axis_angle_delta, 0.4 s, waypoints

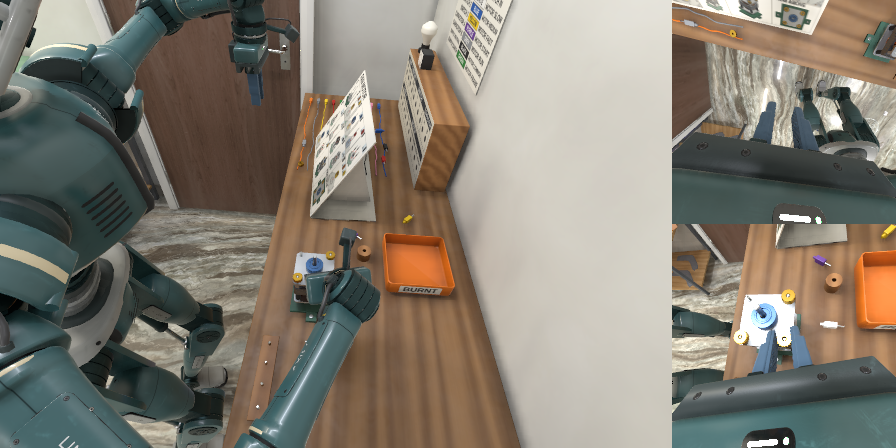R 456 -88 123, 2 67 -74, 100 -2 1, 19. L 360 299 324, 1 -1 -100, -27 -96 0, 23. Base. Camera 344 -461 687, 20 66 -72, 97 -23 7

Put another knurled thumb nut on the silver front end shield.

right position: -0.1 -0.1 -0.1; rotation: -0.04 -0.08 1.00 0.5; gripper: 3.4
left position: 0.0 0.0 0.0
base: 0.0 0.0 0.0
